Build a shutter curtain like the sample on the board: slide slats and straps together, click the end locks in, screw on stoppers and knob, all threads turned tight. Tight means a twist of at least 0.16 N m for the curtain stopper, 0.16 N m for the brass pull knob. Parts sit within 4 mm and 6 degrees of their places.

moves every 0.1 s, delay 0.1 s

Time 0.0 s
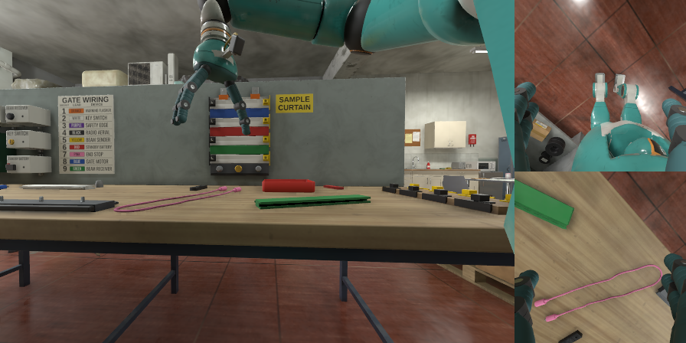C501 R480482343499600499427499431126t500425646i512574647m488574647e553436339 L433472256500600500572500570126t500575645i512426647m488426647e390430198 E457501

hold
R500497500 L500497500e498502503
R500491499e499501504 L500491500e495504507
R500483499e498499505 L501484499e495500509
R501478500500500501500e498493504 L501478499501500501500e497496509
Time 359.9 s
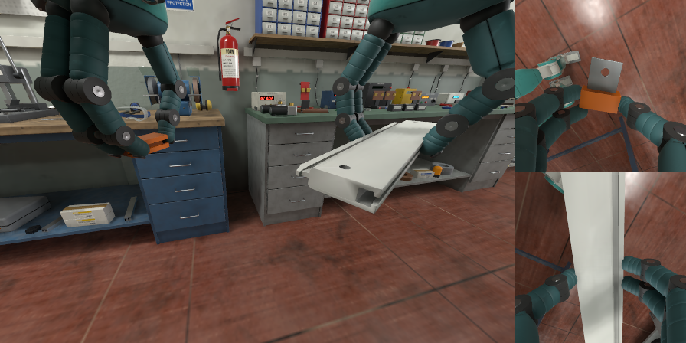C524 R534514295499600500431499572042t500470645i512529646m488529646e606468279 L471515296499600500528500596032t500526646i512474646m488479647e401468284 E500524

B568502461
B570502460
B571502459
B572502458
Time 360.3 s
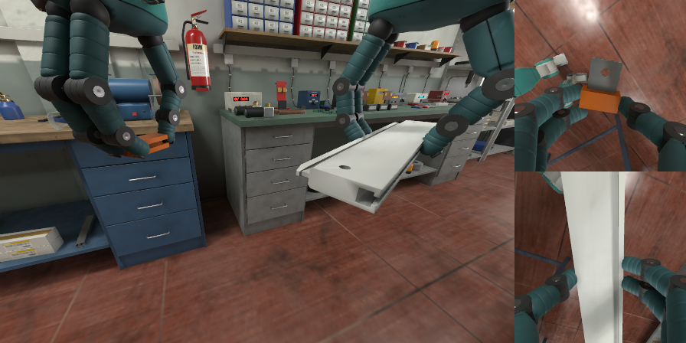C524 R534514295499600501431499572042t500470645i512529646m488529646e606468279 L471515296499600500528500596032t500526646i512474646m488479647e401468284 E500524

B573502458
B573502458
B574502457
B574502457
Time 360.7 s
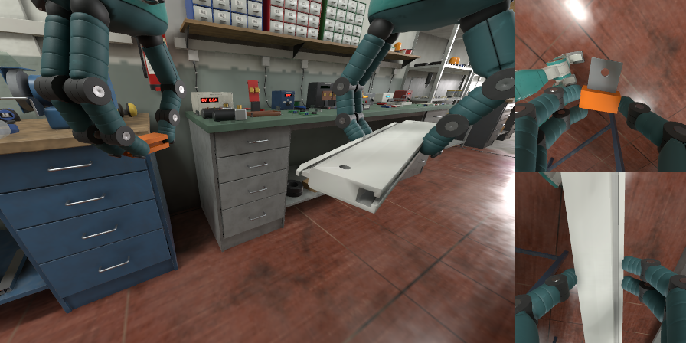C524 R534514295499600500431499572042t500470645i512529646m488529646e606468279 L471515296499600500528500596032t500526646i512474646m488479647e402468284 E500524

B574502457
B574502457
B574502457
B573502458
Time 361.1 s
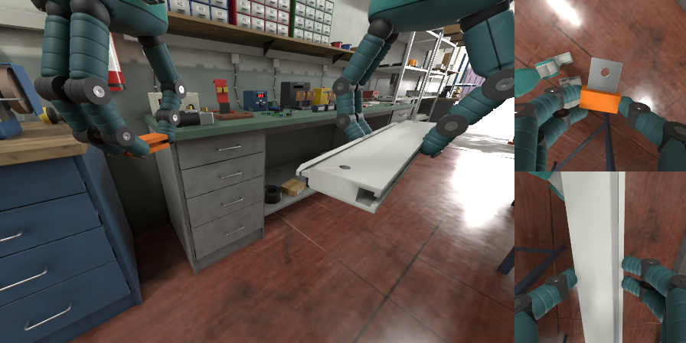C524 R534514295499600500431499572042t500470645i512529646m488529646e606468279 L471515296499600500528500596032t500526646i512474646m488479647e402468284 E500524

B572502459
B570502460
B569502460
B567502461
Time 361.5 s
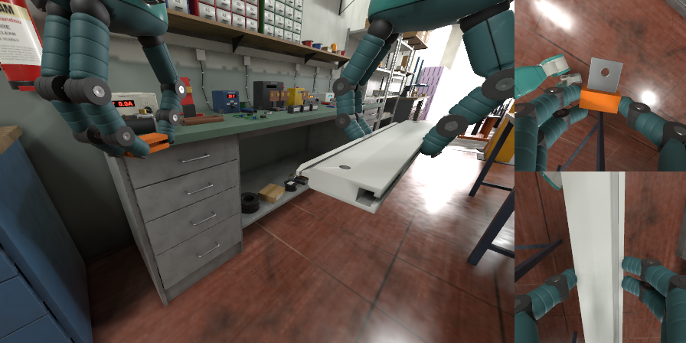C524 R534514295499600500431499572042t500470645i512529646m488529646e606468279 L471515296499600500528500596032t500526646i512474646m488479647e401468284 E500524

B565502462
B563502464
B561502465
B559502466
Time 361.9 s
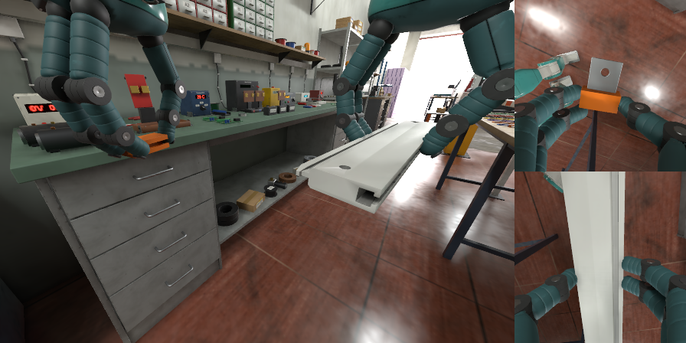C524 R534514295499600500431499572042t500470645i512529646m488529646e605468277 L471515296499600500528500596032t500526646i512474646m488479647e400468279 E500524

B556502468
B553502469
B549502471
B546502473
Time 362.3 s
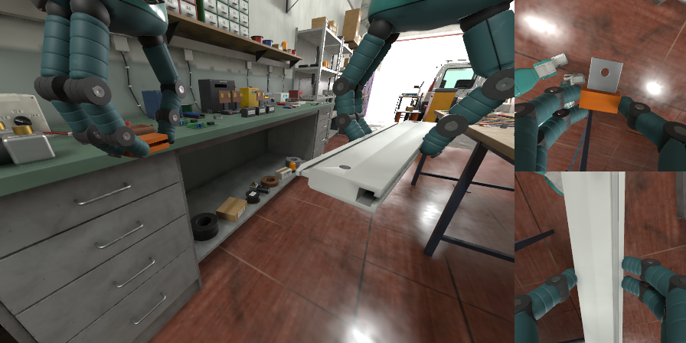C524 R534514295499600500431499572042t500470645i512529646m488529646e605468277 L471515296499600500528500596032t500526646i512474646m488479647e400468279 E500524

B543502476
B540502477
B536502479
B532501482
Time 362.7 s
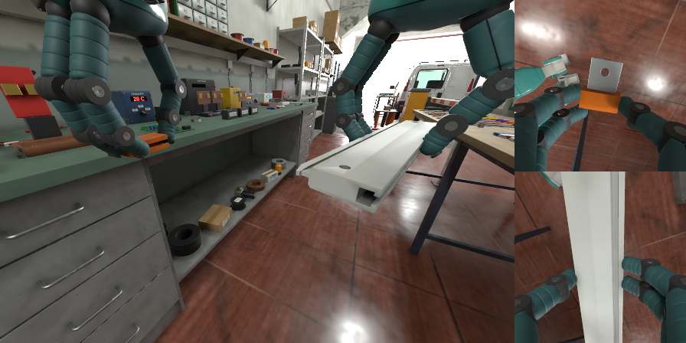C524 R534514295499600500431499572042t500470645i512529646m488529646e606468278 L471515296499600500528500596032t500526646i512474646m488479647e401468281 E500524

B528501484
B524501486
B520501488
B516501491
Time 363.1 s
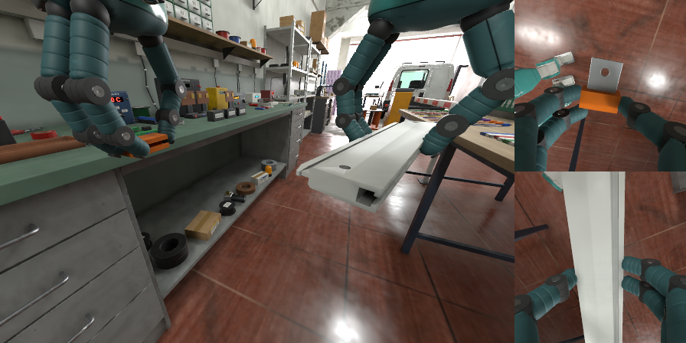C524 R534514295499600500431499572042t500470645i512529646m488529646e605468277 L471515296499600500528500596032t500526646i512474646m488479647e400468278 E500524

B511501493
B507501496
B504500498
B503500498
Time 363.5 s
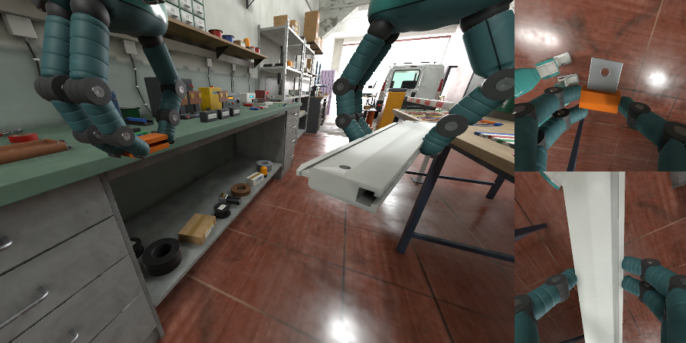C524 R534514295499600500431499572042t500470645i512529646m488529646e605468277 L471515296499600500528500596032t500526646i512474646m488479647e400468279 E500524

B505501496
B510502493
B515503490
B520504487
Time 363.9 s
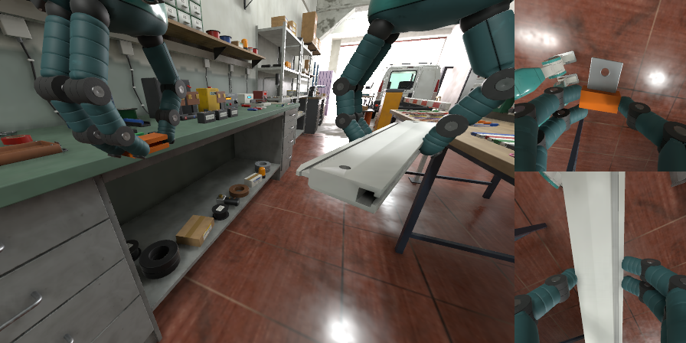C524 R534514295499600501431499572042t500470645i512529646m488529646e605468278 L471515296499600500528500596032t500526646i512474646m488479647e400468281 E500524

B525504484
B529504480
B533505477
B537506475
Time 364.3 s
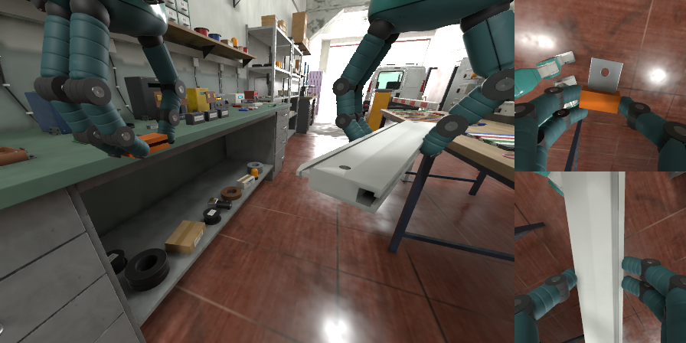C524 R534514295499600501431499572042t500470645i512529646m488529646e605468278 L471515296499600500528500596032t500526646i512474646m488479647e401468282 E500524

B541506473
B545507470
B548507467
B551507464
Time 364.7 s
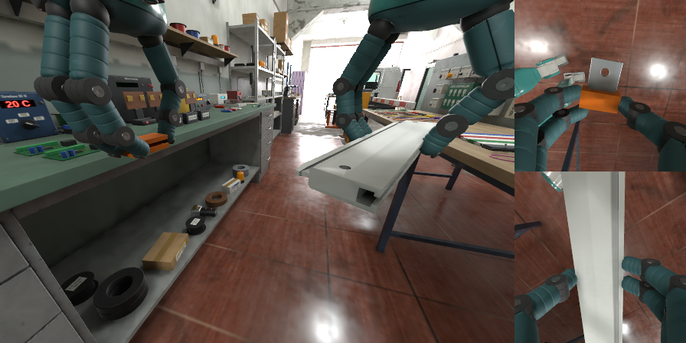C524 R534514295499600501431499572042t500470645i512529646m488529646e605468277 L471515296499600500528500596032t500526646i512474646m488479647e400468279 E500524

B555508462
B559509461
B561509459
B563508457
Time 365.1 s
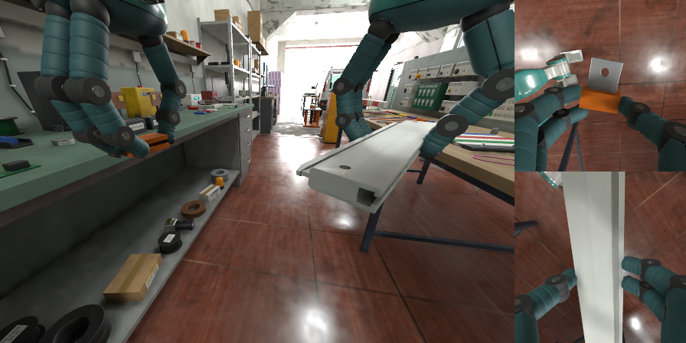C524 R534514295499600501431499572042t500470645i512529646m488529646e606468279 L471515296499600500528500596032t500526646i512474646m488479647e401468284 E500524

B566508455
B568509454
B569510453
B570510452
